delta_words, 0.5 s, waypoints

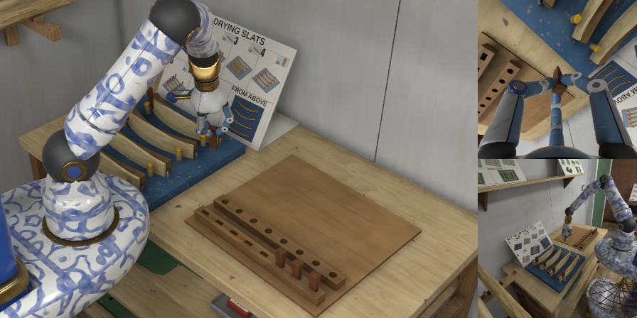R -51 1075 1545, 7 99 15, 49 -16 86, 14, tips 0 -12 143, 16 6 145, -15 6 145. Base. Camera 1240, 1 60 80, 100 -2 0

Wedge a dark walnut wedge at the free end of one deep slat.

R left 43 down 3 away 114 tipaway 1 ccw 6 close 14t500500500i491498496m510498496 B500500500
